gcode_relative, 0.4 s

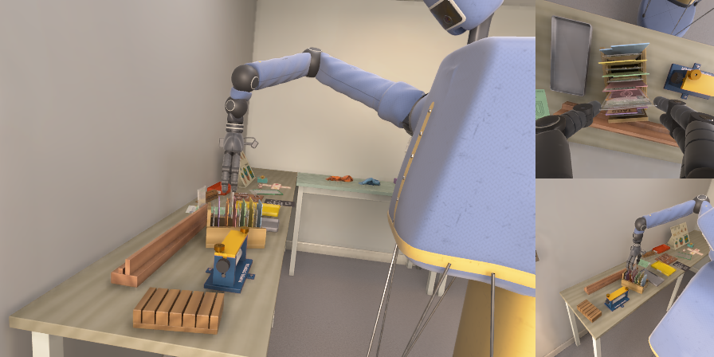R 698 -150 219, 0 0 -100, -32 95 0, 91, tips 0 -50 176, 15 57 178, -15 71 178. Camera 299 844 428, 25 -95 -17, -96 -27 9

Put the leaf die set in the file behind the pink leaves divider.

G91 G1 X0.0 Y-0.2 Z-38.4 A0.0 B0.0 C0.0 S88.6
